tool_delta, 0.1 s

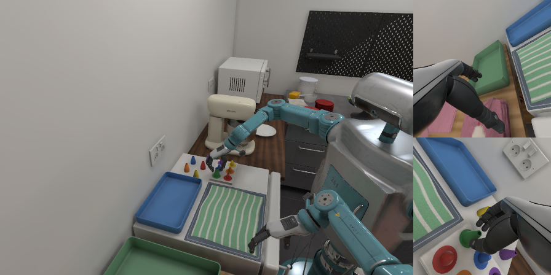R 68 711 880, 0 100 0, -100 0 -4, 28, tips 15 24 124, 21 67 126, 4 67 125. L 206 625 404, -17 99 -2, 98 17 12, 96, tips 15 12 123, 21 -106 124, 4 -106 125. Base. Camera 776, 1 51 86, 100 -2 0

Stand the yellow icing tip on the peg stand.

R499516469500500500516t500493500i500509500m500509500 L500500500 B500500500
